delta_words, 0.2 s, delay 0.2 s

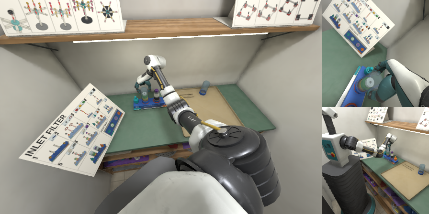R -115 515 569, 0 100 0, -100 0 -7, 51, tips 15 13 124, 24 79 126, 7 79 125, -10 40 61, -21 40 55. Base. Head -38 50. Camera 669, 1 78 63, 100 -1 0

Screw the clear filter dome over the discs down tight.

R right 1 down 1 cw 51 close 15t501513499i499493500m500493499r500501497l500501497 B500500500
